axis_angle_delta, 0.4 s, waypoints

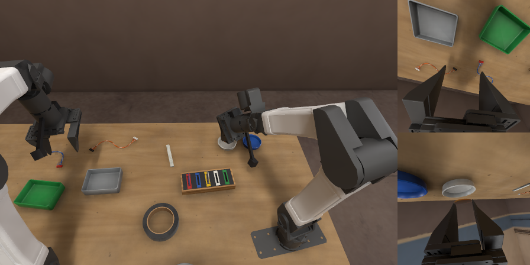R 413 -227 45, 65 30 -69, -41 91 1, 35. L 398 296 127, 11 -1 -99, 7 100 0, 75. Camera -82 -16 645, 66 -14 -74, -21 -98 0

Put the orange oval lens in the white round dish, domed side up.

right position: 0.3 -0.4 -1.9; gripper: 3.4
